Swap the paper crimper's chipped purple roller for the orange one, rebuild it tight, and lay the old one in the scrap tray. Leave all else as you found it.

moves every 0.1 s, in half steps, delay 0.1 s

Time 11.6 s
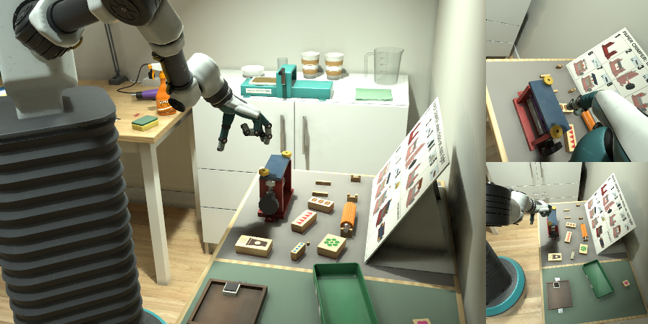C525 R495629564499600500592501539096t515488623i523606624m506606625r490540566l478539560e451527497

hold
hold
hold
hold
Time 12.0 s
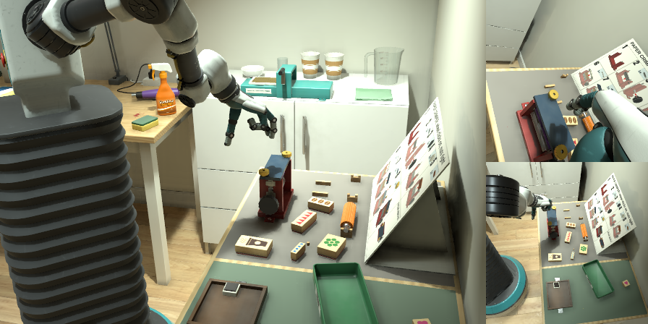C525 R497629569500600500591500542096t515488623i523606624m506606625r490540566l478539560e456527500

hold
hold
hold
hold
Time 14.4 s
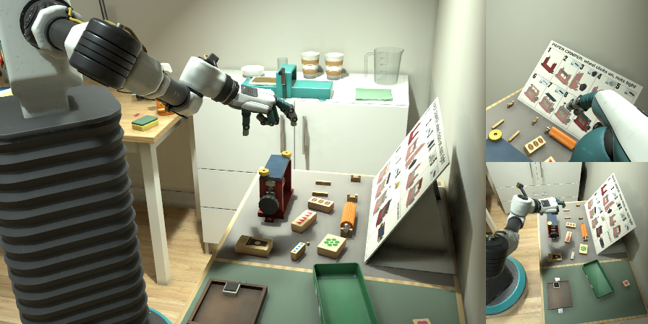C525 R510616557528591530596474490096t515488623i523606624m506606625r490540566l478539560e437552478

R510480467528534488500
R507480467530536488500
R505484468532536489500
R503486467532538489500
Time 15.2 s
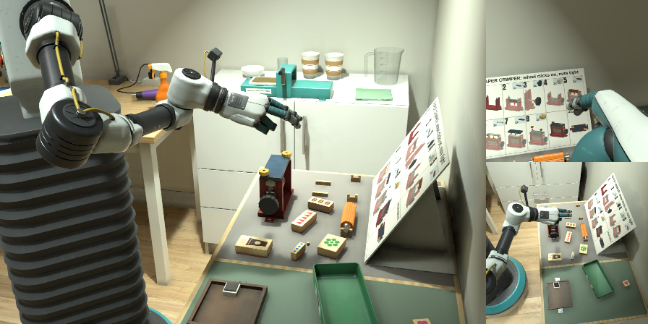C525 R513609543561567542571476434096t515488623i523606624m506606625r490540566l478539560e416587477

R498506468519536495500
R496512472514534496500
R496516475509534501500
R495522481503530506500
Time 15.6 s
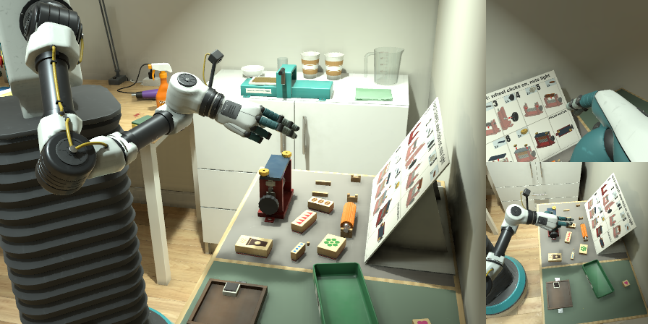C525 R513610535573559533551485415096t515488623i523606624m506606625r490540566l478539560e409606487

R498528487495526513500
R500532496485518521500
R501534505479512527500
R502534513476504533500
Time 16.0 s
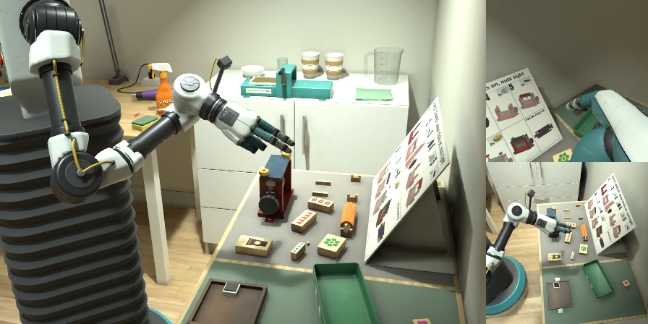C525 R513617531573566519536486408096t515488623i523606624m506606625r490540566l478539560e407622506

R501532522478498534500
R500528528480494535500
R498526536483492534500
R496522542484488535500
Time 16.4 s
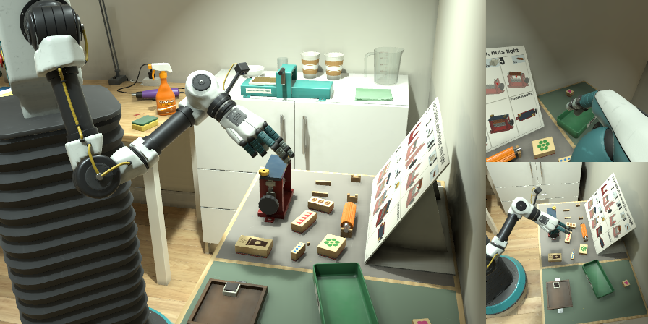C525 R512624534555583507540481410096t515488623i523606624m506606625r490540566l478539560e412629524

R496518546487486534500
R493514547489484531500
R492510549492484530500
R492506549493482528500
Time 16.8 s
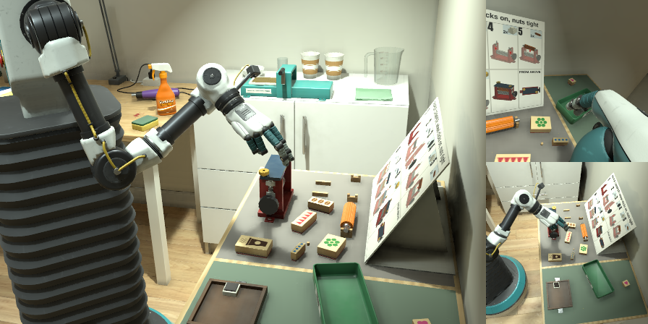C525 R511629542534594503552484416096t515488623i523606624m506606625r490540566l478539560e417631540

R492502549494482526500
R492500546494482522500
R491498543495484520500
R491496539496484519500
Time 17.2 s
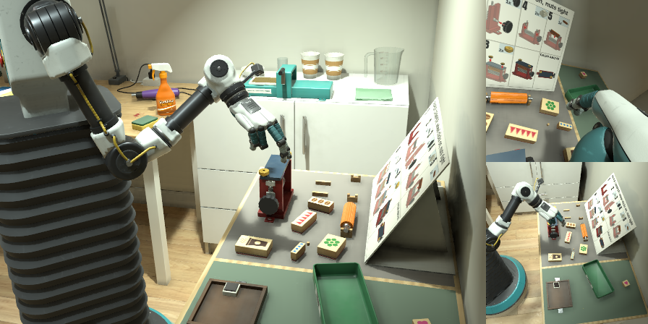C525 R509631552515599502565491424096t515488623i523606624m506606625r490540566l478539560e422631552

R492496534498486515500
R495494529498488511500
R495494525498490511500
R493494519499492509500
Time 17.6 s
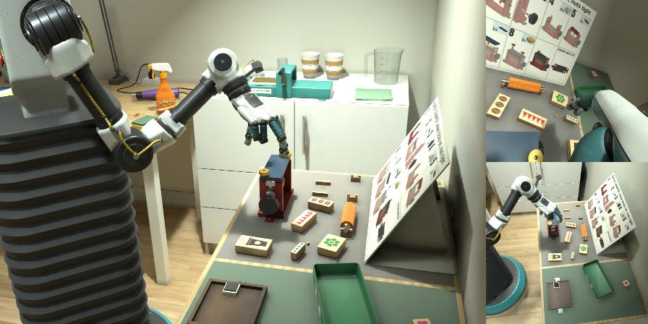C525 R507631559504600500572497431096t515488623i523606624m506606625r490540566l478539560e424629560

R495496513500494504500
hold
hold
hold
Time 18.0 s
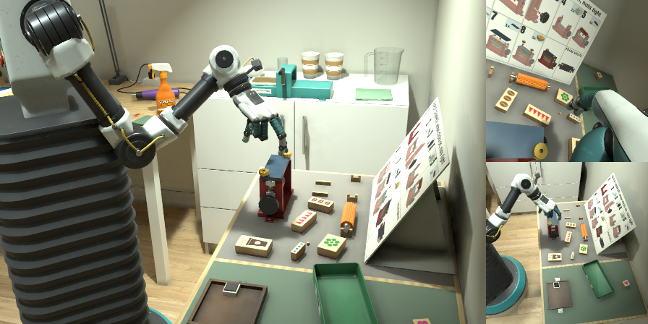C525 R507630561500600500576500434096t515488623i523606624m506606625r490540566l478539560e425628563

hold
hold
R496494502
R495492504
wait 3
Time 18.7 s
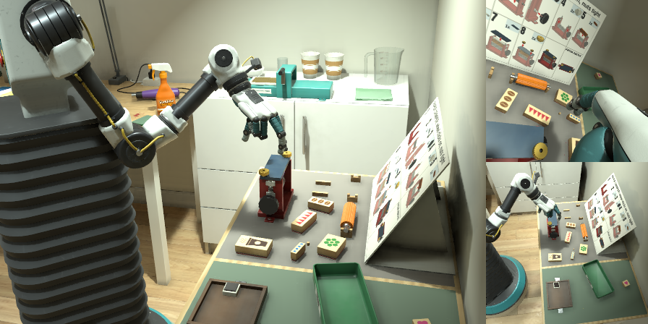C525 R506630562500600500575500434096t515488623i523606624m506606625r490540566l478539560e425628563

R497512501500516500500t500509501i500488501m500491500
R497528501500530500500t500512501i500485501m500488500
R497538501499538502500t500514501i500487500m500488500
R497536501499538502500t500512500i501489500m500488500
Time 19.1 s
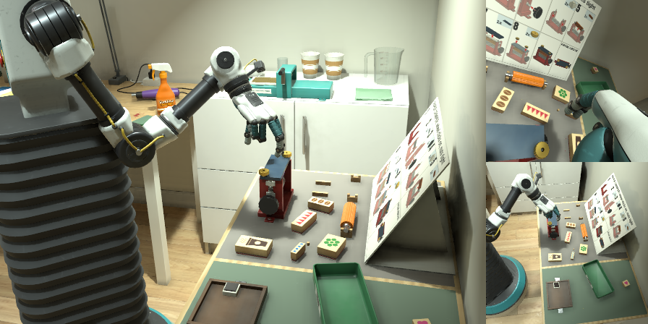C525 R506633562500600500569500427086t515496624i523594626m506598625r490540566l478539560e424628564

R499536502500540500500t500512500i501488500m500488500
R499536502500538500500t500512500i500488500m500488500
R497536501500534500500t500511500i500494500m500488500
R497532501500528500500t500509500i500495500m500495500
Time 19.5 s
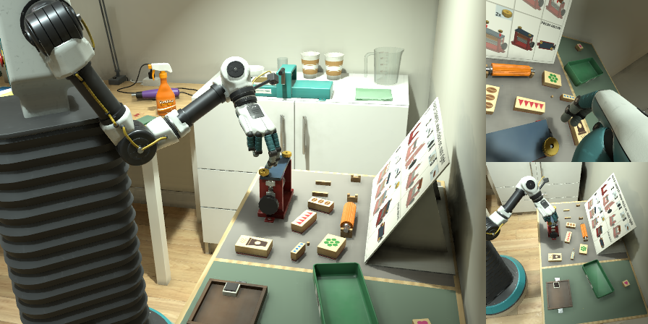C525 R506641562500600500546500411056t515511624i524579625m506583625r490540566l478539560e425627566

R496530502500516500500t500502500i500496500m500495500
R496524502t500502500m500497500
R497516501t500505499i500497499m500496499r500500499l501500499
Rt500502500i500499500m500499500r499500500l501500500
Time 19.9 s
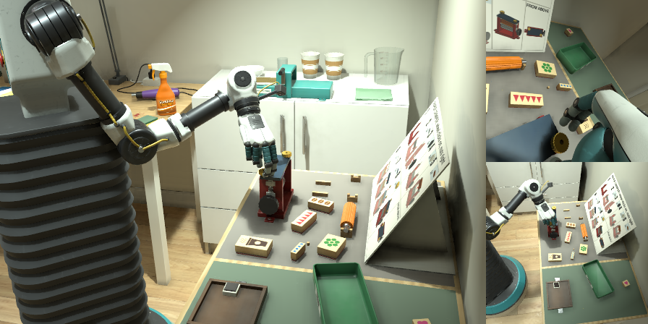C525 R506648562499600500534500406042t515518625i524574625m506575625r490540566l478539560e425627567

Rt501508499i499496500m500495499r500500499l500500499
Rt500504500i500496500m500495500r500500501l500500501
Rt500501500i500499500m500499500r501500500l501500500
Rt500509498i500496499m500496499r500500499l500500499
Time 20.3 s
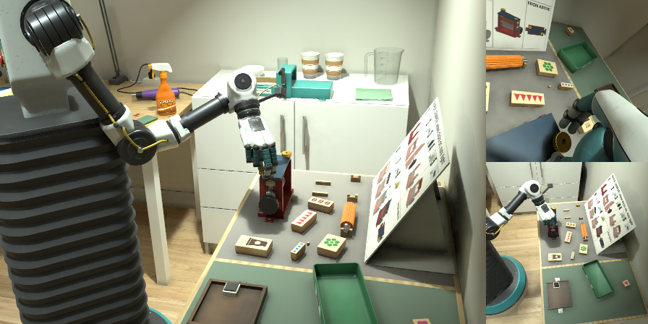C525 R506649562499600500535500406030t516525624i523570625m506570625r490540566l479539559e425627566

Rt500503500i500496500m500496500r499500500l500500499
Rt500497501r499500500
R497496501i500497501m500497501r500500501l500500501
Rt500502500i500500501m501500500
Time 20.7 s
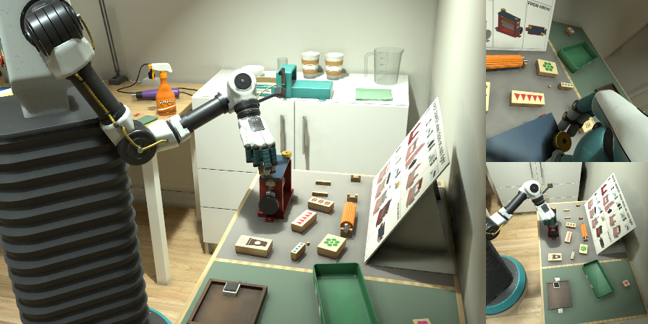C525 R506648562499600500535500406026t515525624i524566625m506566625r490540566l479539559e425628566

Rt501515496i499495498m500495498r500500498l501500499
Rt500505500i500498500m500498500r500500499l501500500
Rt500505499i500497499m500499500
Rt501515496i499491498m500494498r500500498l500500498
Rt502525491i498487496m499489495r500500497
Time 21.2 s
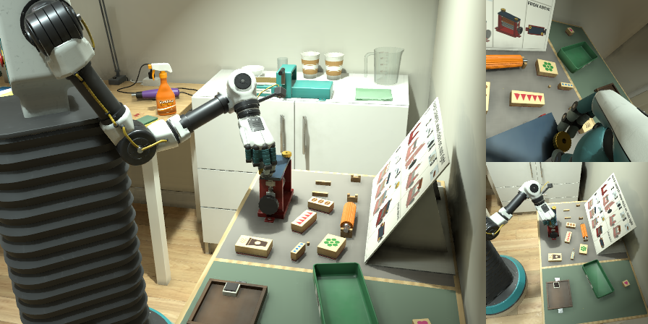C525 R506648562499600500535500406022t515528624i523564625m506564625r490540565l479539559e425628566

Rt502526490i498486495m499489495l501500497
Rt502527490i498486495m499488495r500500497l501501498
Rr500500497l501501498
Rl500500498
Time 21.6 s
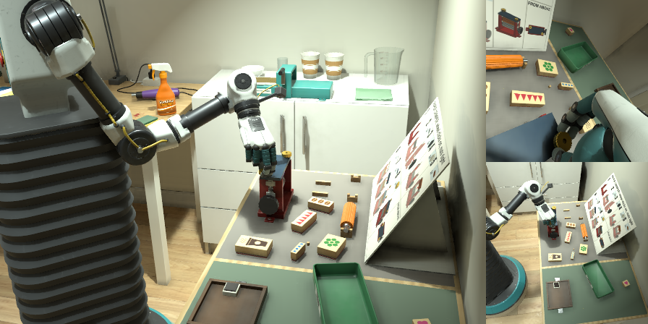C525 R506649562499600500535500406019t516529624i523562625m505563624r490540561l479540556e425628566

Rt501525491i498487496m500490496r500500497l500500498
Rt501523492i499488496l500500498
R497496501500480500500t501522493i499489497m500491497r500501498l500501498
R497496501500442500500t500520493m500492497r500501498l500501498
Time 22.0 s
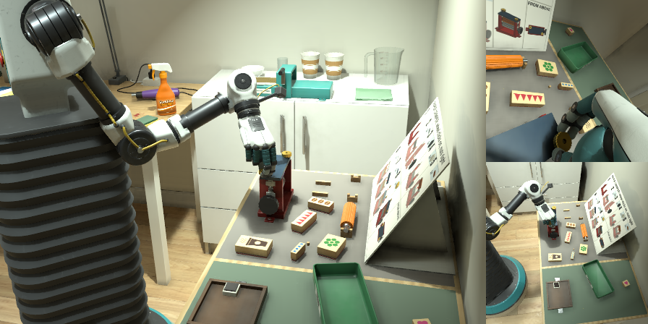C525 R506649562499600500535500406019t516529624i524562625m506563624r490540558l479540553e425627566

R497498501500408500500t500519494i498490497
R498498499501390498500t500517495i498491497m500493497r500501499l500501499
R498496499501384498500t500515496i499492498m500494498
R498498499501382498500t500515496i499493498r499502499
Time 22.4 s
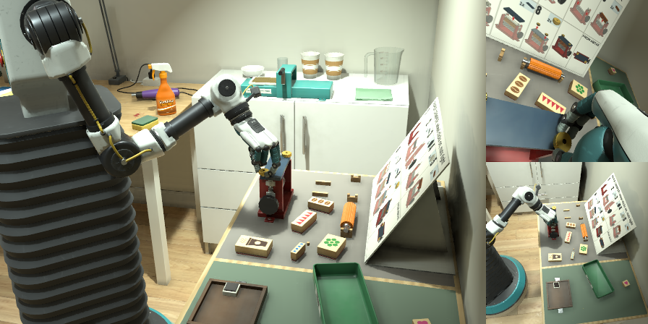C525 R506649562499600500584501446019t515528624i523562625m506563624r490541557l478541551e416632558

R498498499500384500500t500515496m500495498
R497498501500386500500t500514496
R497498501500388500500t499513497i499493498m500496499
R497498501501392498500
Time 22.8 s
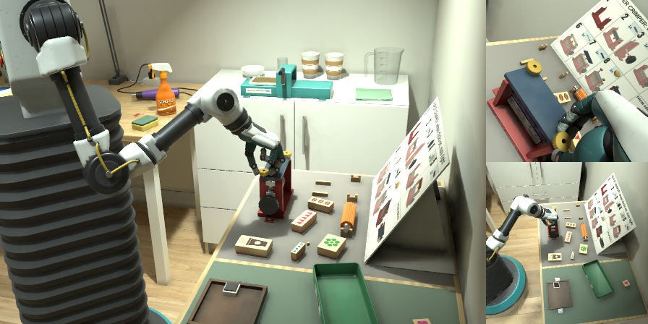C525 R506648562500600499597501524020t516528624i524563626m506563624r490543556l478542551e414631533

R497498501502392501500t500515495i499492497m500495498
R497498501502392501500t500514496
R500498500502394501500t500512497i499492498
R500498500502392501500t500516495i498490497m500492497
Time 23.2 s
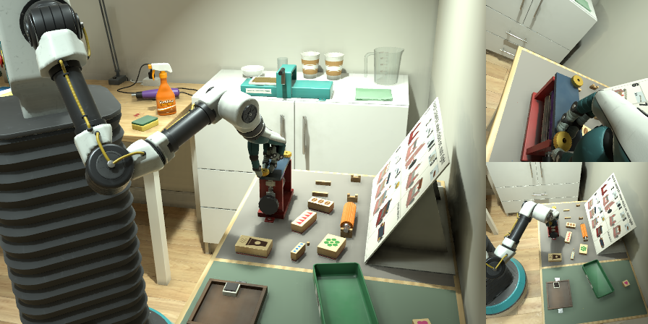C525 R506649562501600499554501584020t515529624i524563625m506564625r490543556l478542551e423619509

R500498500501388503500t501521493i498488496m500490496
R500498500501392503500t501520493
R500496500501396503500
R499496502502430501500t501519494m499491497
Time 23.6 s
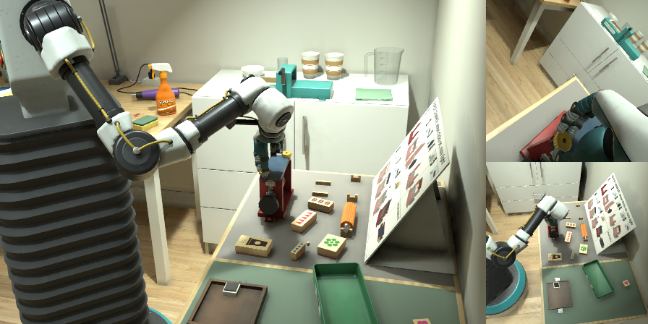C525 R506649562501600500481501598019t515529624i524563625m507564625r490543556l478542551e437614515

R499496502502468501500
hold
hold
R499496502497516501500t500516495i498491497m500493497
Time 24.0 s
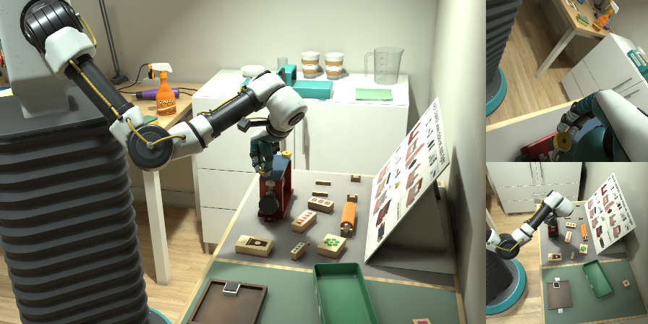C525 R506648562501600501460499591019t516529624i524562625m506563625r490543556l478542551e443614523

R499496502497536501500t500507498i499496499m500497499
R500498500500572500500t500499500i500501500m500501500
R500498500500600500500t501497500i500503500m500503500
R497496501500612500500t501496500i500505500m500505500
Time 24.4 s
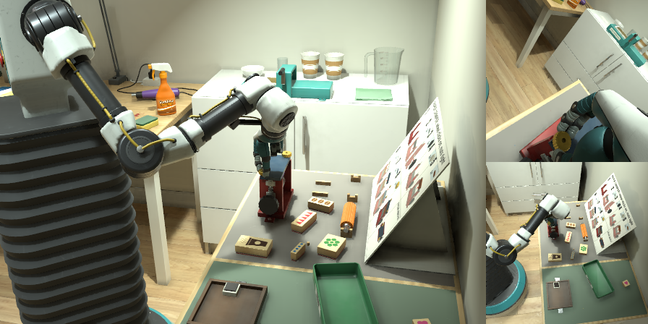C525 R506649562500600500493500600022t515528624i524564625m506564625r490543556l478542551e439614517

R496496502501610498500
R498498503501608498500
R498498503501608498500t499499500i500502500m500501500r500500503l501498502
R500498504498608499500m500501500r500499504l501497503
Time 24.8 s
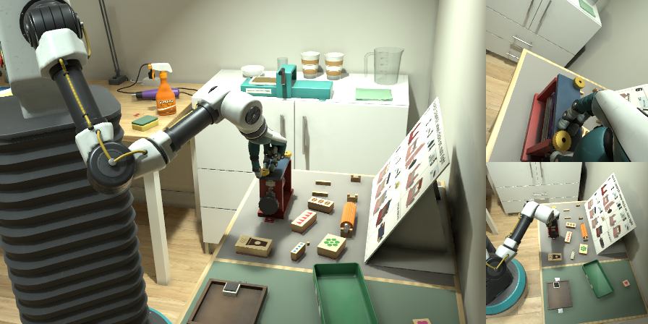C525 R506648562500600500565500576030t516524624i524568625m506569625r490543556l478542551e424618508

R499498502498608499500r500498507l500499504
R499500502497610501500r500499504l500499503
R499498502497608501500r500501503
R498500503497610501500r500500502l501500502
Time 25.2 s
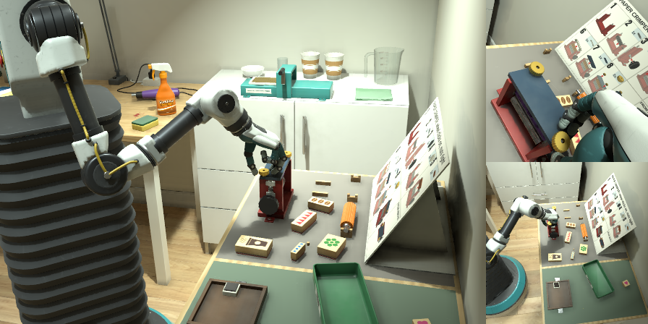C525 R506648562500600501599500511031t515524624i524570625m506570625r490541563l478539556e414630529

R498500503497612501500r500500502l501500502
R498500503498618503500
R498498503498620503500r500499501l500500502
R498498503496612502500t500504500i500495500m500496500r500499502l500500502
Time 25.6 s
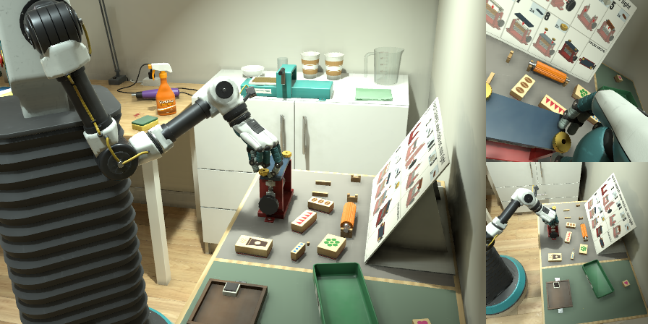C525 R506648562500600501577501437031t515524624i524570625m506570625r490541565l479539558e415632556

R498496503497582501500r500499501
R496496502497552501500m500496500
R495496501499524502500t500501500i500499500m501500500
R497496501499496502500t501506499i499498499m500498499r500500499l500500499
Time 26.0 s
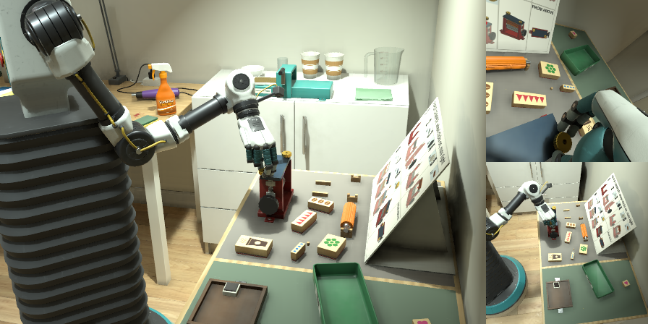C525 R506648562500600500536500407024t515526624i524565625m506565625r490540566l478539559e424628566

R497498501501454503500t501514497i499494498m500495498r500500497l501500497
R497498501500418500500t502520494i499491497m499492497
R497496501500396500500r500500497l501501497
R498496499500386500500t501519494i499491498m500492497r500500497l501501497
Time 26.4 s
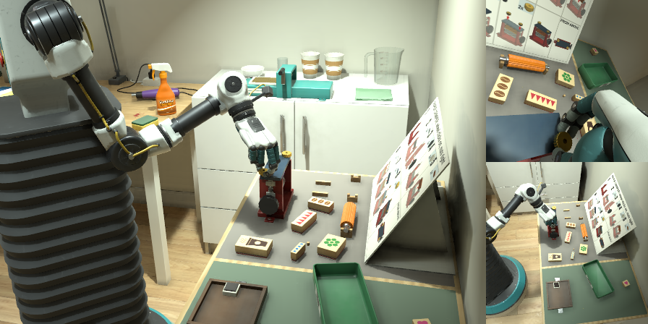C525 R506649562499600500567501426019t516530624i524563624m506564624r490540563l479539557e419630563

R498496499501380498500
R498496499501380498500t499519494r500500497l500500498
R500496500499384497500t499517495m500494498l500500498
R499496502500390500500t498514496i498493498m500495499r500501497l500500498
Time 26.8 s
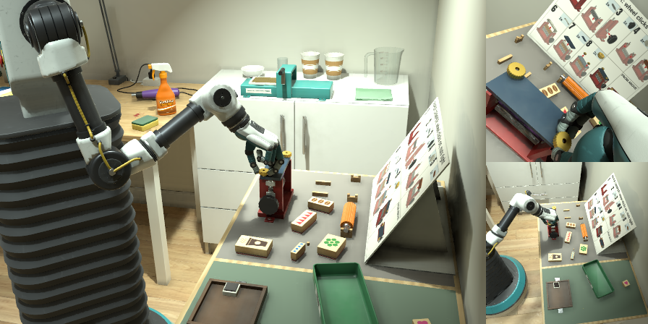C525 R506648562499600500600501499019t517529624i524562625m506563624r490540560l479540554e413633542

R499498502500392500500t497512496i499495498m500497499l500501498
R499498502502390501500t497508498i499497499m500498500r500501498
R500498500502390501500t497506498m500499499r500501499l500501499
R500498500502392501500t498507498m500497499l500501499
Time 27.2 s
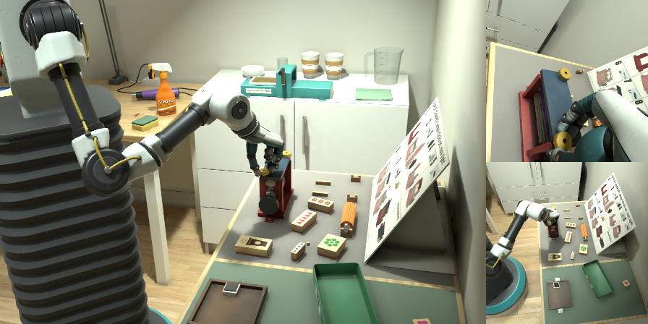C525 R506648562500600499573501568020t516529624i524563625m506564625r490541557l478541551e419623515

R500498500502390501500t498508498i499495499r499501499
R500498500502390501500t499512497i499493498m500495498r499501499
R500496500502390501500t499516496i499492498m500493498r500501499
R499496502502394501500i499491498
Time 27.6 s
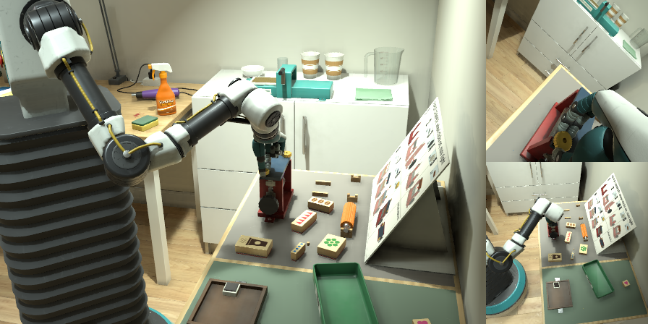C525 R506648562500600499506501600019t516530624i524563625m506564624r490542556l478542551e433615510

R499496502502418501500t499514496r500501500
R498496503502456501500t499510497i498493498m500495498
Rt498508498i498495499m500497499
R499498502t498505499i499497499m500498500
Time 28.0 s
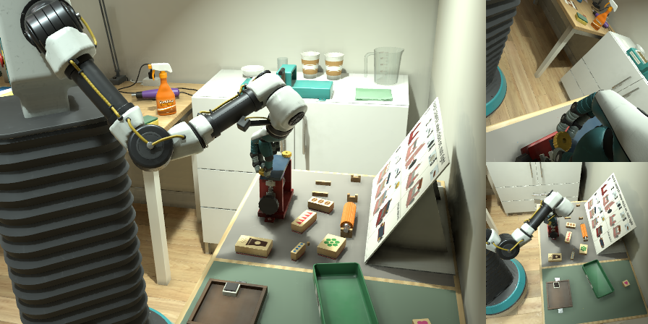C525 R506648562500600500460500592019t515529624i524563625m506563625r490543556l478542551e443614522

Rt498504499i500498499m500499500r500500501l500500501
Rt498503499r500499502l501499502
R499498502498502499500t499502500i500498500m500499500
R499498502498514499500t500501500i500499500r500500499l500500499
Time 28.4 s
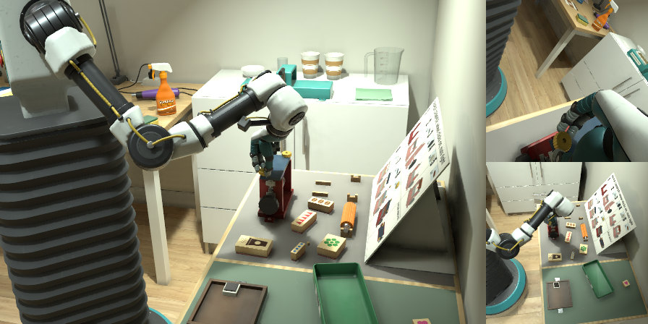C525 R506648562500600500460500592021t515528624i524563625m506564625r490542558l478541552e444613523

R499496502500534500500t500499500i500501500m500501500
R500498500500570500500t500497500i499503500m500503500
R498498499500598500500t500496500i499505500m500506500
R496496500500612500500t501496500i499506500r500498503l500500503
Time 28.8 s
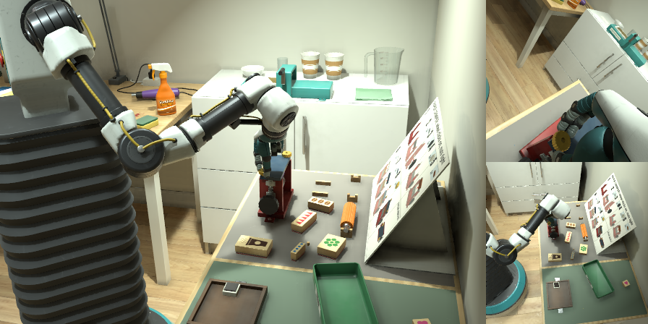C525 R507649562500600499493501600025t514526625i524566626m506566625r490542556l478541551e439614517

R496496502501610498500t501498500r500498506l501499503
R497496505501608498500i500502500r500500505l501498506
R497498505501608498500r500500503l500499504
R500496504499608497500i500499500r500500502l500500503
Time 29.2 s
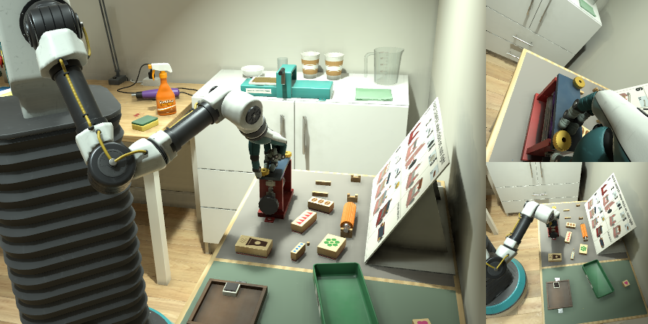C525 R506648562499600500564500577033t515523625i523571626m506570625r490541562l478539556e424618508

R499498502498610499500r500500502l500500502
R499498502498608499500r500500502
R499498502497610501500r500500502l501500501
R498498503497610501500l501500501
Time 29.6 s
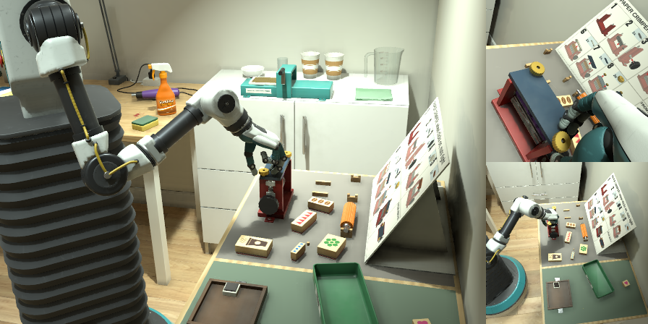C525 R506648562500600501599500511032t515523625i523570626m506570625r490541564l478539558e414630529

R498498503497614501500r500499501
R498498503497618501500r500499501
R499498502497620501500
R499496502497610501500t500506500i500494500m500495500
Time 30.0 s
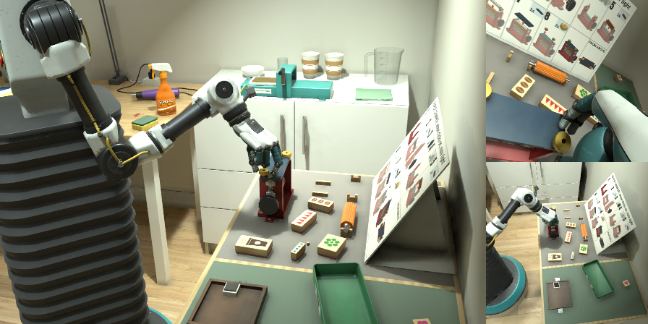C525 R506648562500600501577501437032t515523625i523570626m506570625r490540566l479539559e415632556

R499496502497584501500
R498496503499552502500t500503500i500498500m500498500
R496496502499524502500t500506498i500498499m500498499r500500499
R497496501499496502500t501513496i499495498m500495498r500500497l500500498
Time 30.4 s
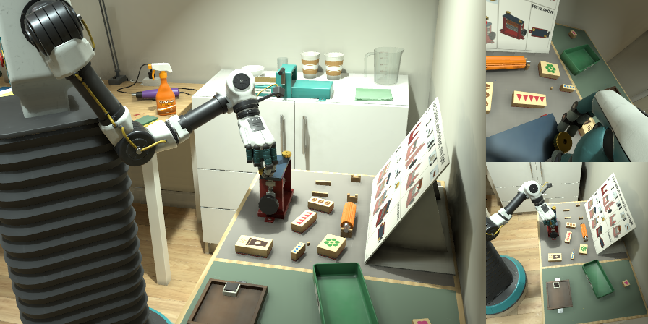C525 R506648562500600500536500407024t515527625i523565626m506566625r490540566l479539559e424628566

R497496501500454500500t502520494i499491497m499492497
R497496501500418500500t502520494i499491497m499492497r500500497l501500497
R497496498500396500500i499491498m500492497r500500497
R498496499500384500500t501519494r500500497l501501498
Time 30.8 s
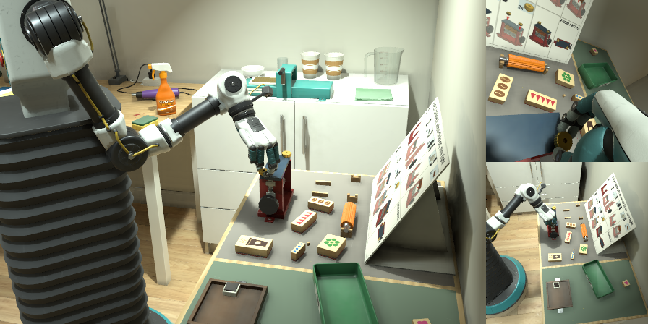C525 R506648562499600500567501426019t516530624i523563625m505564624r490540562l479539556e419630563

R498496499501380498500t500518494i499492498r500500497l500500498
R500496500501382498500t499516495i499493498m500495498r500500497l500500498
R500496500501384498500t498513496i499495498m500496499l500500498
R500496500501390498500t498510497i499496499m500498499r500501498l500501498
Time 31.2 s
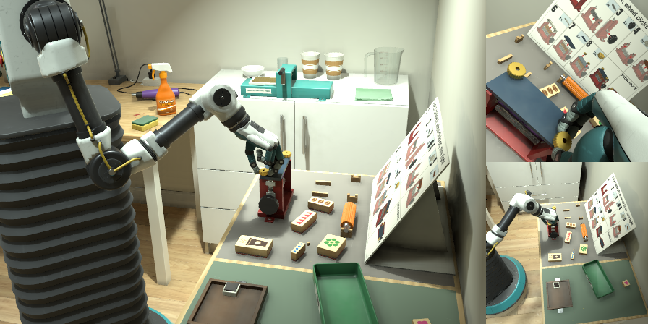C525 R506648562499600499600501499019t517530624i524563625m506563624r490540559l479540554e413633542

R499496502500392500500t498508498i499497499m500498500l500501498
R499496502500392500500t497508498m500499499
R499496502502392501500m500498499r499501499l500501499
R500496500502392501500
